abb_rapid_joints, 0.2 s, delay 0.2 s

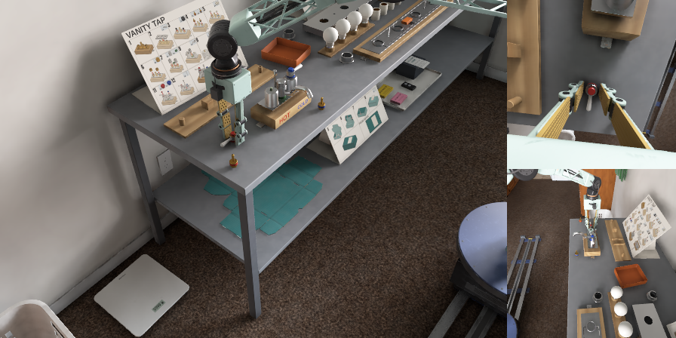R joints -39 72 46 0 63 -51, 866 664 826, 0 0 -100, -100 0 0, 42. Torso joints 151. Base. Camera -37 1519 1842, 50 -52 -69, -75 -66 -5
MoveAbsJ [-38.5,71.6,46.0,-0.1,62.5,-51.3], vmax, fine, tool0;
g_MoveTo 41.8;
Set_torso [151.4];
Set_base [0.0,0.0,0.0];

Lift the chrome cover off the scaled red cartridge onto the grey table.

MoveAbsJ [-38.5,70.4,46.1,-0.1,63.7,-51.3], vmax, fine, tool0;
